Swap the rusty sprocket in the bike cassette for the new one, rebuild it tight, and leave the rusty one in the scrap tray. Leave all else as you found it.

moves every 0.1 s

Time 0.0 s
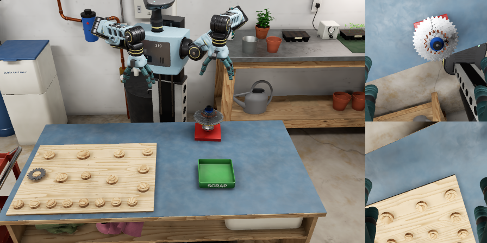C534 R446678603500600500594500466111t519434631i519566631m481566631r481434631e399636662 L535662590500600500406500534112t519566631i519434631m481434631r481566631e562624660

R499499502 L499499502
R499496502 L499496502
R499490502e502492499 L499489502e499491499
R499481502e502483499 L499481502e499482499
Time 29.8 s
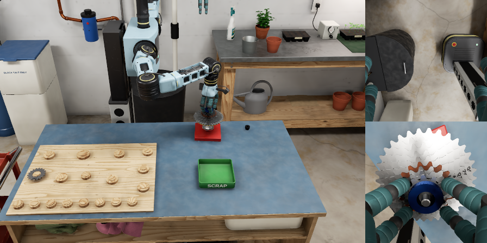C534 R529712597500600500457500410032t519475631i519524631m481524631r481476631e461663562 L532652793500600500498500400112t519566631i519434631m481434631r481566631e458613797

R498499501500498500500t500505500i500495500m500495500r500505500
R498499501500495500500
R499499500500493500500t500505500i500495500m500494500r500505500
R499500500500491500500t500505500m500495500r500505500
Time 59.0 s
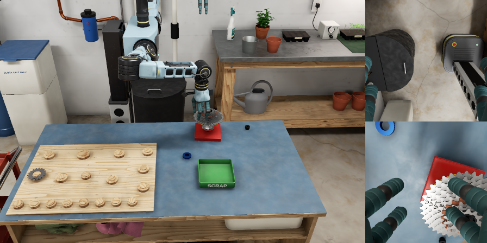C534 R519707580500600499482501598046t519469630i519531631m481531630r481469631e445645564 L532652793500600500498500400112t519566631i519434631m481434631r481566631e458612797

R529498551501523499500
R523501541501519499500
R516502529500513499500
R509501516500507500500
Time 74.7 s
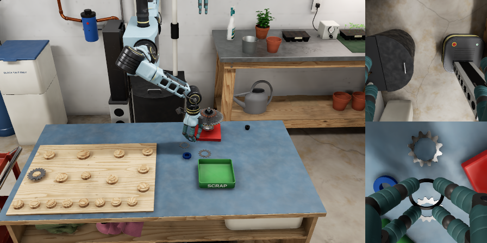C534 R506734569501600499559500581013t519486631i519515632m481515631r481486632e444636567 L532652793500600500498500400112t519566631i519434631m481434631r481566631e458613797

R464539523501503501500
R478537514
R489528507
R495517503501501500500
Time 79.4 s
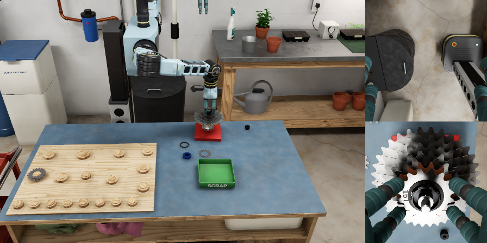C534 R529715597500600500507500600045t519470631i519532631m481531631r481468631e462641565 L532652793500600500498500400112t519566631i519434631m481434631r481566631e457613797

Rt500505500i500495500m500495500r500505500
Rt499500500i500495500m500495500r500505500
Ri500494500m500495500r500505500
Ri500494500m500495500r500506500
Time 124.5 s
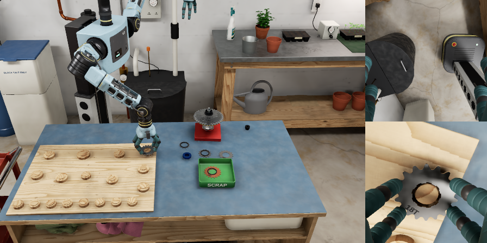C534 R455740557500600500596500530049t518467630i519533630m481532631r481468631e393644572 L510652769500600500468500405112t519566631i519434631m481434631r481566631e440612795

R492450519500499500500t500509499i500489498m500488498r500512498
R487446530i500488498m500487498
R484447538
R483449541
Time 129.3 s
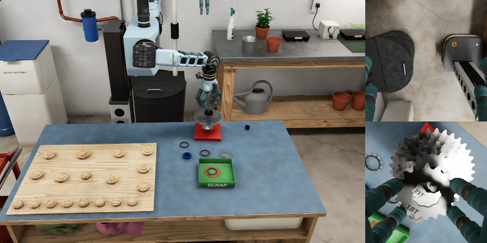C534 R527705595500600500581500559049t519468631i519533631m481532631r481469631e458632567 L534652791500600500497500400112t519566631i519434631m481434631r481566631e459613796

R502504503500499500500
R504506504
R503506504500498500500
hold
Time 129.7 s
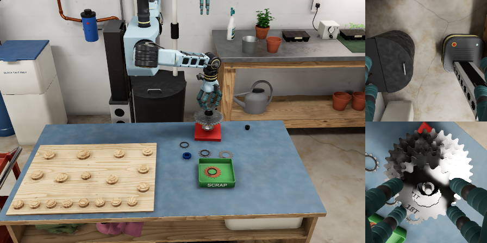C534 R529707596500600500580500560049t519468631i519533631m481532631r481469631e460632568 L535652791500600500497500400112t519566631i519434631m481434631r481566631e460613796

R499501502
hold
hold
hold
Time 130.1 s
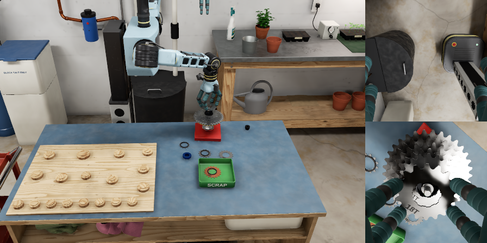C534 R528707597500600500580500561049t519468631i519533631m481532631r481469631e460632568 L534652791500600500497500400112t519566631i519434631m481434631r481566631e459613796

R500500499
R501501499
R500504499500501499500
R499507500
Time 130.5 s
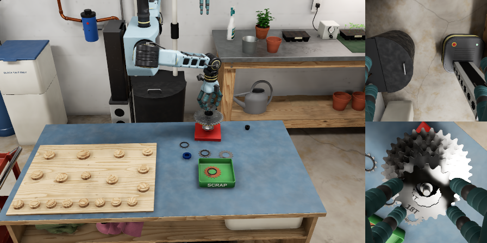C534 R529708596500600500580500560049t519468631i519533631m481532631r481469631e461632568 L534652791500600500497500400112t519566631i519434631m481434631r481566631e459613796

R499510500
R499511500500500500500
R499510500
R499508500 L499500500
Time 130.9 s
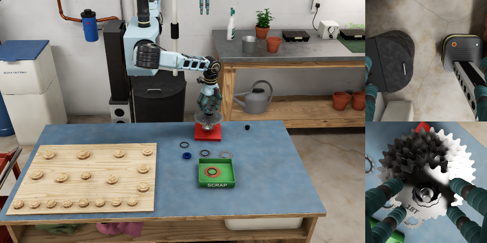C534 R529711596500600500580500560049t519468631i519533631m481532631r481469631e461633567 L534652791500600500497500400112t519566631i519434631m481434631r481566631e459613796

R499507500
R499507500
R499509500
R498511500
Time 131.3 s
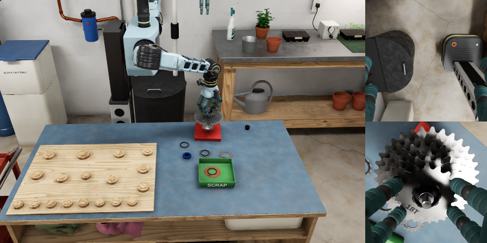C534 R529714596500600500580500560049t519468631i519533631m481532631r481469631e462634567 L534652791500600500497500400112t519566631i519434631m481434631r481566631e459613796

hold
R499504500
hold
hold
hold
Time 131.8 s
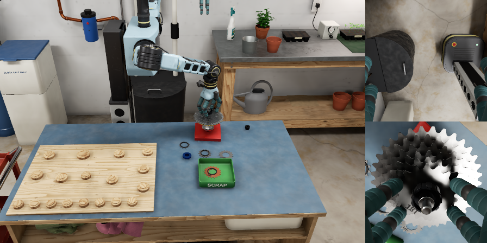C534 R529716596500600500580500560049t519468631i519533631m481532631r481469631e463634567 L534652791500600500497500400112t519566631i519434631m481434631r481566631e459613796

Rt500503499m500496499r500504499
Rt500499500i500499500m500499500r500499500
Rt500495500i500504500m500504500r500495500
Rt500494500i500505500m500506500r500493500
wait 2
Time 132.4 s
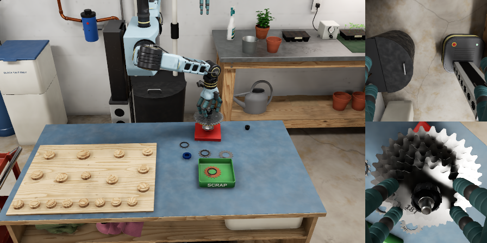C534 R529716596500600500580500560058t519463631i519537631m481537631r481463631e463634567 L534652791500600500497500400112t519566631i519434631m481434631r481566631e460613796

hold
hold
R498495500
R498485500
R499478492
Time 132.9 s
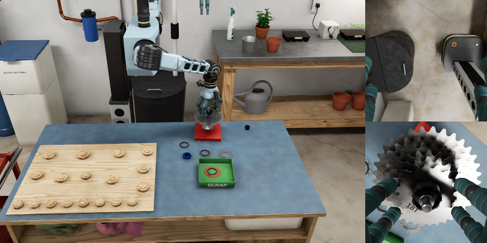C534 R529715596500600500580500560059t519462631i519538631m481538631r481462631e462634567 L534652791500600500497500400112t519566631i519434631m481434631r481566631e460613796

R499475477500499500500
R499482460500497500500e482506495
R499494445500496500500e482510494
R498507436500496500500e486510495
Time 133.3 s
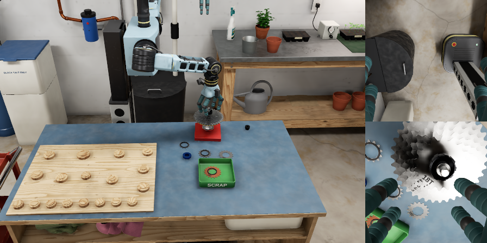C534 R529708585501600501578499562059t519462631i519538631m481538631r481462631e456636566 L534652791500600500497500400112t519566631i519434631m481434631r481566631e460613796

R498518433499496500500
R498525433499495500500
R498529435499495500500
R499531436499495500500
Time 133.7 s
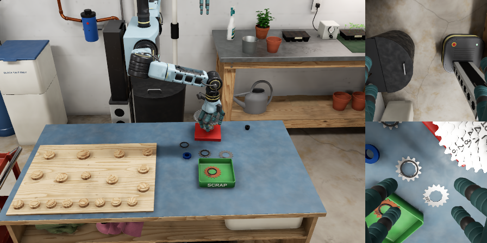C534 R529715563501600501575498566059t519462631i519538631m481538631r481462631e454642564 L534652791500600500497500400112t519566631i519434631m481434631r481566631e460613796

R499532436498495500500e506529494
R499531439498495500500e508536494
R498528446e509533496
R496524452498497500500e512518499
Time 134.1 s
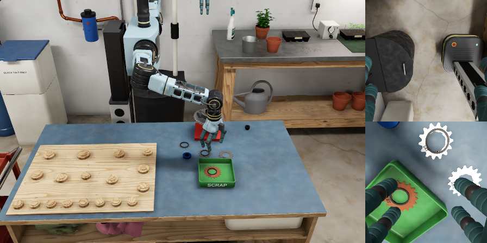C534 R529726542500600501571499571059t519462631i519538631m481538631r481462631e456653561 L534652791500600500497500400112t519566631i519434631m481434631r481566631e460613796

R496525455499498500500e522501503
R497527455499497500500e534491507
R500529463498497500500e536495508
R502527477e530500507
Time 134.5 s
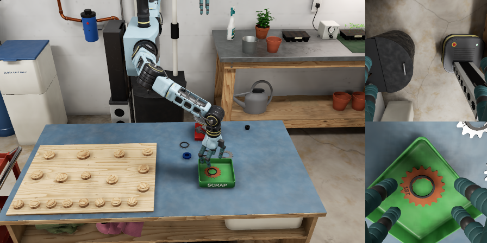C534 R527735527500600501569499573059t519462631i519538631m481538631r481462631e465652563 L534652791500600500497500400112t519566631i519434631m481434631r481566631e460613796

R502521489
R500512496
hold
hold
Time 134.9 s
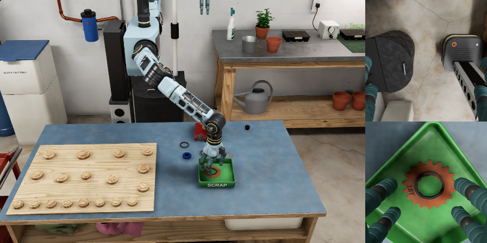C534 R528740524500600500568500573059t519462631i519538631m481538631r481462631e470653564 L534652791500600500497500400112t519566631i519434631m481434631r481566631e459613796

hold
hold
hold
hold
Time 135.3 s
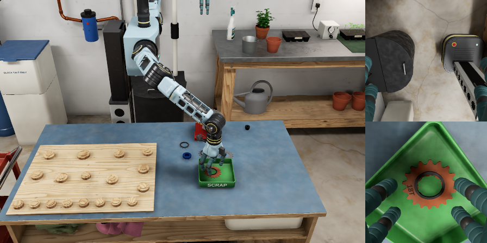C534 R528740524500600500568500573059t519462631i519538631m481538631r481462631e470653564 L534652791500600500497500400112t519566631i519434631m481434631r481566631e459613796

R499499502
hold
hold
hold
R499507503t500505500i500495500m500495500r500505500
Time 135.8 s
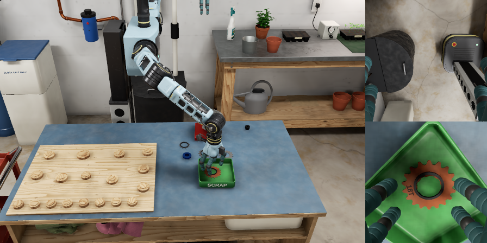C534 R528740525500600500568500573059t519462631i519538631m481538631r481462631e470653564 L534652791500600500497500400112t519566631i519434631m481434631r481566631e459613796

R500514504
R500516504t500505500i500495500m500495500r500505500
R500513503t500505500i500495500m500495500r500505500
Rt500505500i500495500m500495500r500505500
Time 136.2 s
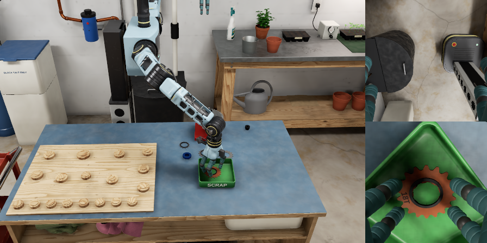C534 R528745526500600500568500573048t519468631i519532631m481533631r481467631e472654564 L534652791500600500497500400112t519566631i519434631m481434631r481566631e459613796

Rt500505500i500495500m500495500r500505500
Rt500505500i500495500m500495500r500505500
Rt500505500i500495500m500495500r500505500
Rt500505500i500495500m500495500r500505500
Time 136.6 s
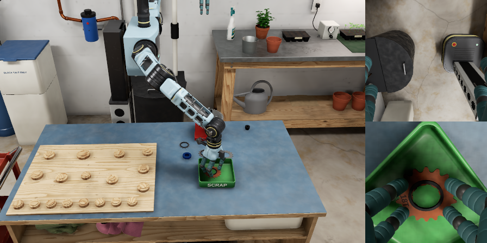C534 R528746526500600500568500573036t519474631i519527631m481527631r481473631e472655564 L534652791500600500497500400112t519566631i519434631m481434631r481566631e459613796

Rt500505500i500495500m500495500r500505500
Rt500505500i500496500m500495500r500505500
Rt500505500i500496500m500495500r500504500
Rt500505500i500496500m500495500r500504500
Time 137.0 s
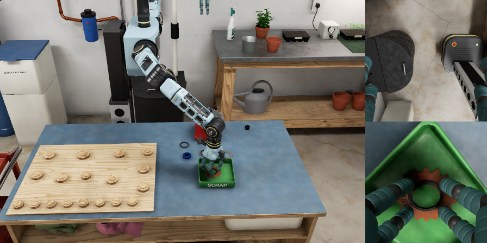C534 R528746526500600500568500573024t519481631i519522631m481521631r481478631e472655564 L534652791500600500497500400112t519566631i519434631m481434631r481566631e459613796

Rt500504500i500496500m500495500r500504500
Rt500505500i500496500m500495500r500504500
Rt500505500i500496500m500495500r500504500
Rt500505500i500496500m500495500r500504500
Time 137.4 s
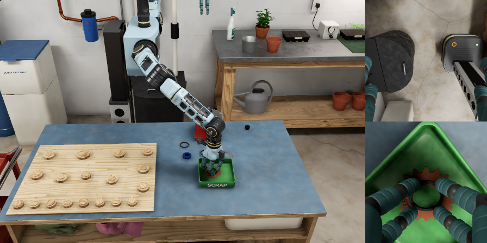C534 R528746526500600500568500573014t519487631i519517631m481515631r481483631e472655564 L534652791500600500497500400112t519566631i519434631m481434631r481566631e459613796

Rt500500501i500496500m500500501r500504500
Rt500499500i500496501m500500499r500504501
R499500500i500496500m500500499r500499500
Rt500504498i500497498m500494498r500503498
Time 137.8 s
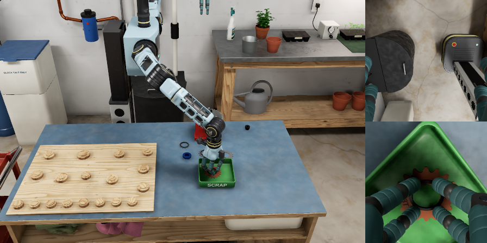C534 R528746526500600500568500573011t519486631i519514632m481515631r481485632e472655564 L534652791500600500497500400112t519566631i519434631m481434631r481566631e459613796

Rt500508497i500493496m500490497r500508496
Rt500506498i500496498m500493498r500506498
R499499501
R499498501
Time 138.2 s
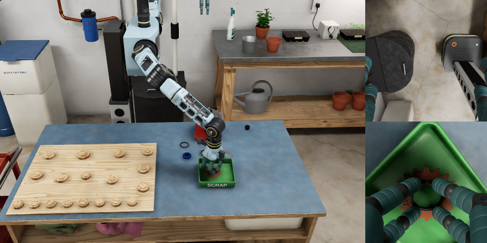C534 R528746526500600500568500573010t519488631i519514631m481515631r481485631e472655564 L534652791500600500497500400112t519566631i519434631m481434631r481566631e459613796

R499497501i500495498
R499495501
R499491501500499500500
R498487501500497500500
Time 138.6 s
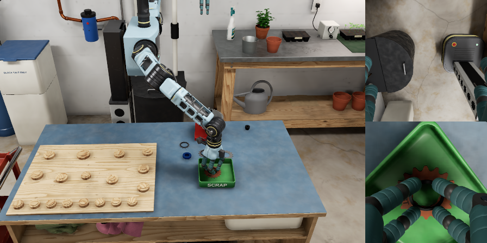C534 R528745526500600500568500573010t519488631i519514631m481515631r481486631e472654564 L534652791500600500497500400112t519566631i519434631m481434631r481566631e459613796

R498477506500495500500
R498463516500492500500
R499455529500490500500e465494493
R499456542500489500500t499506498i500493498m500491497r500506498e467495494
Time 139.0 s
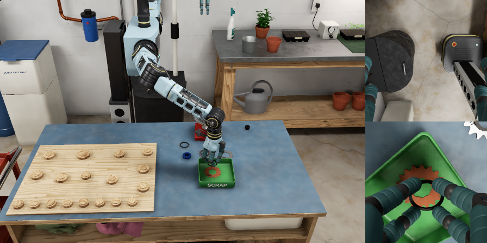C534 R528734530500600500562500579010t519488631i519514631m481515631r481486631e464652562 L534652791500600500497500400112t519566631i519434631m481434631r481566631e459613796

R500459552500488500500i500492497m500490497r500508497e475486498
R499461557500488500500e481472503
R497462558501488500500
R495463558501488501500
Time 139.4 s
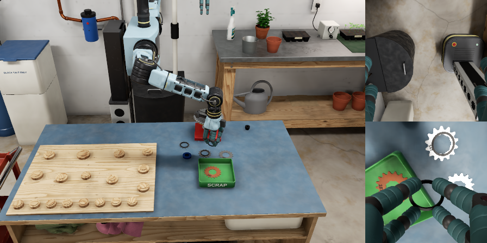C534 R529721548501600499550500587010t519488631i519514631m481515631r481486631e456645563 L534652791500600500497500400112t519566631i519434631m481434631r481566631e460613796

R495465559501488501500
R496468560501488501500e497478507
R497474562501488501500
R498481565501488500500
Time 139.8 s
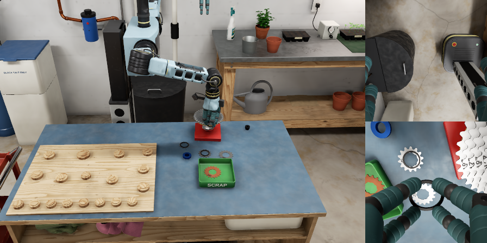C534 R528710568501600499537501593010t519488631i519514631m481515631r481486631e454637565 L534652791500600500497500400112t519566631i519434631m481434631r481566631e460613796

R498487567501488500500
R498493565501489500500e514492505
R498497557501490501500e517490506
R498499544502492501500e516491506
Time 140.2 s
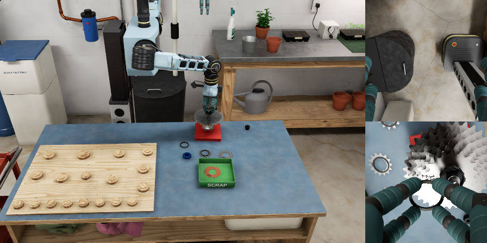C534 R529707590501600498525501597010t519488631i519514631m481515631r481486631e458634567 L534652791500600500497500400112t519566631i519434631m481434631r481566631e460613796

R498500529
hold
R498501506501499500500
hold
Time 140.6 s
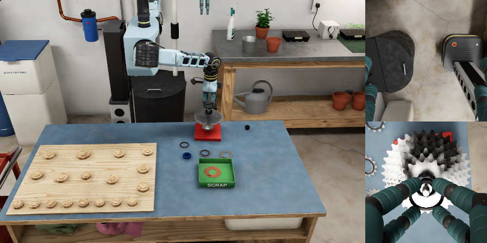C534 R529707597500600500521500598010t519488631i519514631m481515631r481486631e460632568 L534652791500600500497500400112t519566631i519434631m481434631r481566631e460613796

hold
hold
R499503500
R499508499
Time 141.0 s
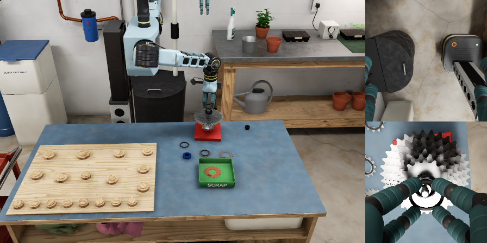C534 R529707597500600500520500598010t519488631i519514631m481515631r481486631e461632568 L534652791500600500497500400112t519566631i519434631m481434631r481566631e460613796

R499511499
R499511499
R500509499
R499508500
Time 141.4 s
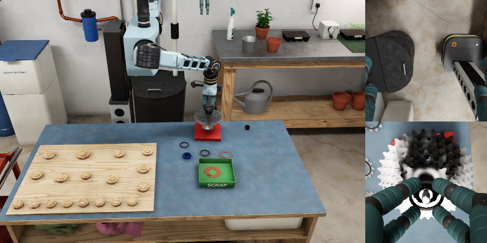C534 R529711597500600500520500598010t519488631i519514631m481515631r481486631e462633568 L534652791500600500497500400112t519566631i519434631m481434631r481566631e460613796

R499507500
R499506500
R499506500
R499505500
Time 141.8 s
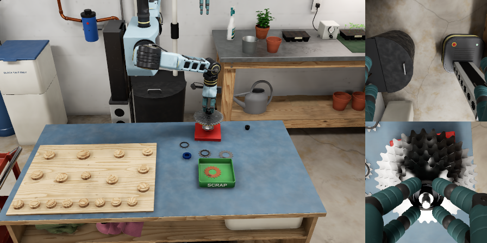C534 R529714597500600500520500598010t519488631i519514631m481515631r481486631e462634567 L534652791500600500497500400112t519566631i519434631m481434631r481566631e460613796

R499504500
hold
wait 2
Rt499504499i500495498m500493497r500505498
Rt499491500i500507500m500505499r500493500
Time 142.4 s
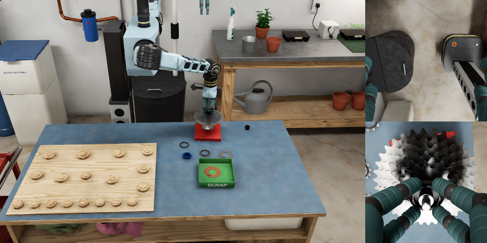C534 R529714597500600500520500598010t519488631i519514631m481515631r481486631e463634567 L534652791500600500497500400112t519566631i519434631m481434631r481566631e460613796

Rt499478501i500520501m500519500r500480501
Rt500474500i500525500m500524500r500476500
Ri500519500r500482500
Rt500492499
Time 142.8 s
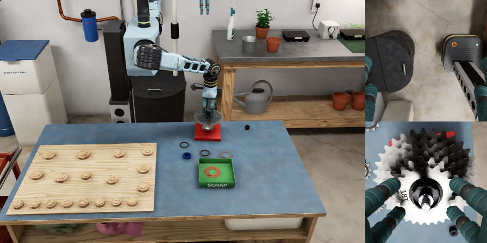C534 R529714597500600500520500598056t519463631i519535631m481534631r481465631e463634567 L534652791500600500497500400112t519566631i519434631m481434631r481566631e460613796

Rr500496500
Rm500502500
R499495500
R498487500
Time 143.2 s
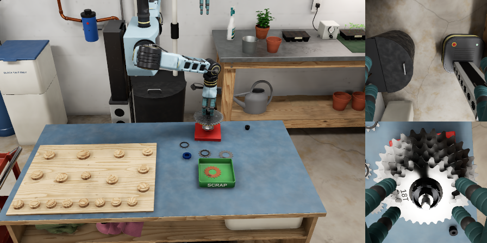C534 R529714597500600500520500598062t519461631i519539631m481539631r481461631e462634567 L534652791500600500497500400112t519566631i519434631m481434631r481566631e460613796

R501479494
R506474483500502500500
R513479469500504500500
R519491456500505500500
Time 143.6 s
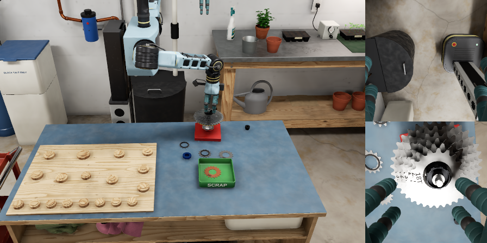C534 R532706590500600500523500597062t519461631i519539631m481539631r481461631e460634567 L534652791500600500497500400112t519566631i519434631m481434631r481566631e460613796

R523507448500507500500
R524520445500508500500e517506501
R523530446499508500500
R522536448499508499500
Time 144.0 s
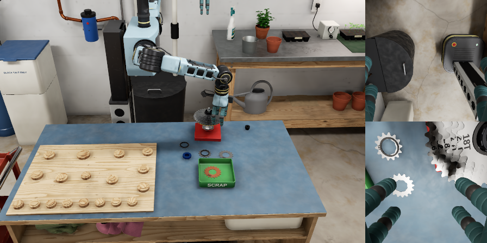C534 R540713572499600501531499595062t519461631i519539631m481539631r481461631e465636567 L534652791500600500497500400112t519566631i519434631m481434631r481566631e460613796

R520541452499508499500
R519545456499508499500
R515550464498507499500
R510554474498507499500
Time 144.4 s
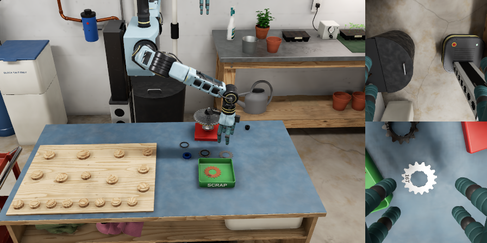C534 R546728557499600501540499592062t519461631i519539631m481539631r481461631e476642568 L534652791500600500497500400112t519566631i519434631m481434631r481566631e459613796

R506550485499506499500
R502539493499505499500
R500525498
R499513500
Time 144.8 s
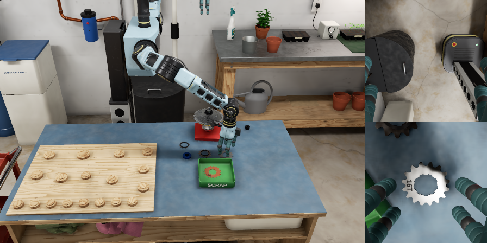C534 R547741555500600500545500590062t519461631i519539631m481539631r481461631e482647570 L534652791500600500497500400112t519566631i519434631m481434631r481566631e459613796

hold
hold
hold
R498507501t500505500i500495500m500495500r500505500
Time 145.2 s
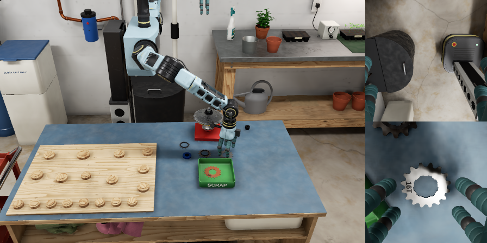C534 R547742555500600500545500589061t519461631i519539631m481539631r481461631e483648570 L534652791500600500497500400112t519566631i519434631m481434631r481566631e459613796

R498515501500501500500
R498517501t500505500i500495500m500495500r500505500
R499513500t500505500i500495500m500495500r500505500
R499507500t500505500i500495500m500495500r500505500
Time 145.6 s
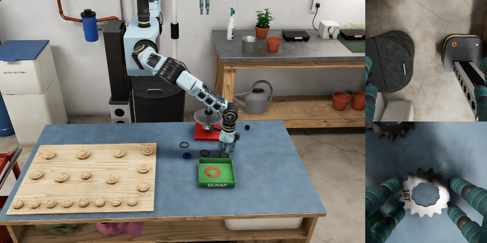C534 R547747555500600500545500589049t519468631i519533631m481533631r481467631e484650570 L534652791500600500497500400112t519566631i519434631m481434631r481566631e459613796

Rt500505500i500495500m500495500r500505500
Rt500505500i500495500m500495500r500505500
Rt500505500i500495500m500495500r500505500
Rt500505500i500495500m500495500r500505500
Rt499500500i500499500m500499500r500506500
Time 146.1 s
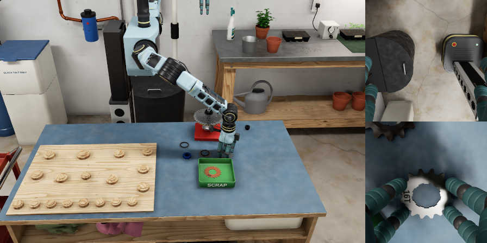C534 R547747555500600500545500589040t519473631i519529632m481529632r481472632e485651570 L534652791500600500497500400112t519566631i519434631m481434631r481566631e459613796

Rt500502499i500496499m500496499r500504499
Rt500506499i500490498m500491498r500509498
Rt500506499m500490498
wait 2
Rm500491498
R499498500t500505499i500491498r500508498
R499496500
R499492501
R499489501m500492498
